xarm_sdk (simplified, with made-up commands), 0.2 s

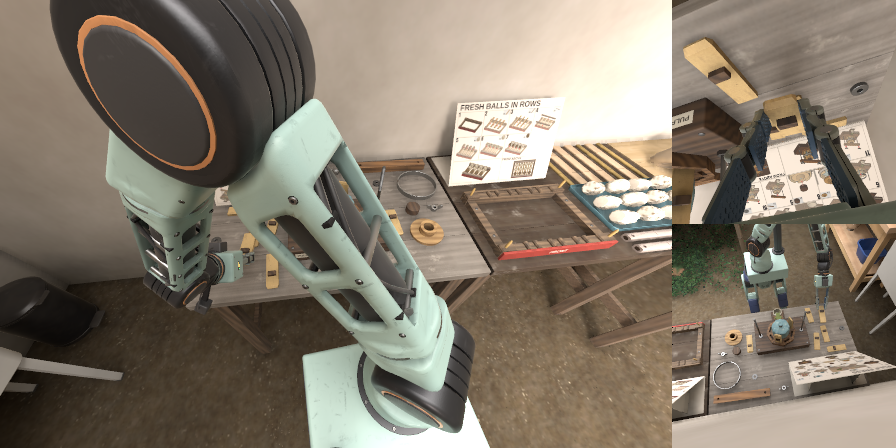R 384 309 95, 61 -8 -78, 14 99 1, 35. Base. Camera -5 121 669, 62 -12 -78, -19 -98 0
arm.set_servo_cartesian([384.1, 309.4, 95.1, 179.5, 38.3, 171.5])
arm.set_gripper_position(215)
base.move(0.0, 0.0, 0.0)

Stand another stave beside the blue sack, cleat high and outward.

arm.set_servo_cartesian([430.6, 296.8, 129.2, 178.7, 33.3, 168.8])
arm.set_gripper_position(166)
